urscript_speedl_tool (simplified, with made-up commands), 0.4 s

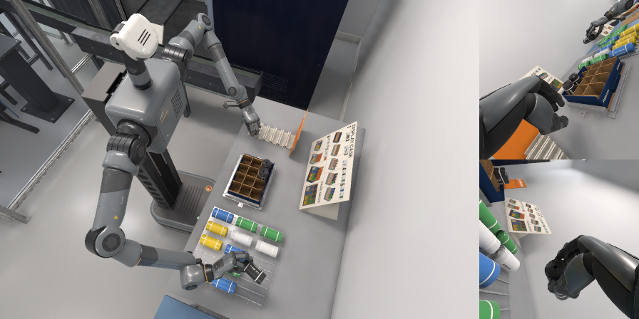R 44 1123 132, 84 52 -11, 48 -65 58, 40, tips 17 18 124, 26 75 124, 6 75 124, -14 43 56. L 87 1147 792, 22 91 -36, -46 42 78, 20, tips 17 -29 123, 25 -65 124, 6 -65 124, -13 -40 66. Base. Camera 1275, 2 88 48, 100 -2 0

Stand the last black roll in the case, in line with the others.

right: speedl(in_tool([0.082, 0.135, -0.037, -0.21, -0.01, 0.70]), a=5)
right: rq_move(188)
right: set_thumb([0.000, 0.000, 0.000])
right: set_index([0.000, 0.000, 0.000])
right: set_middle([0.000, 0.000, 0.000])
right: set_ring([0.000, 0.000, 0.000])
left: speedl(in_tool([0.000, 0.000, 0.000, 0.00, 0.00, 0.00]), a=5)
left: rq_move(203)
left: set_thumb([0.000, 0.000, 0.000])
left: set_index([0.000, 0.000, 0.000])
left: set_middle([0.000, 0.000, 0.000])
left: set_ring([0.000, 0.000, 0.000])
set_base([0.000, 0.000, 0.000])
